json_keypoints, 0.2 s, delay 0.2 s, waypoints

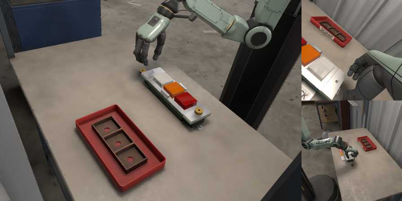R 412 -293 94, 1 0 -100, 99 -14 1, 38, tips 19 28 149, 31 84 150, 8 85 150, -13 48 80. Base. Camera 1071 214 597, -61 -44 -65, -65 75 10
{"arm": {"points": [411.1, -293.9, 213.7, 383.6, -289.3, 93.4, 440.7, -297.6, 93.9], "thumb": [19.0, 27.7, 148.6], "index": [31.1, 84.4, 149.7], "middle": [8.2, 84.7, 149.8], "ring": [-13.3, 48.5, 79.5]}, "base": [0.0, 0.0, 0.000]}

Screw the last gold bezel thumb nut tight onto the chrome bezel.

{"arm": {"points": [401.4, -329.8, 177.5, 372.5, -329.1, 57.5, 430.6, -331.1, 57.6], "thumb": [18.8, 27.8, 148.4], "index": [31.2, 84.3, 150.4], "middle": [8.3, 85.4, 149.9], "ring": [-13.3, 48.4, 79.5]}, "base": [0.2, 0.0, 0.000]}
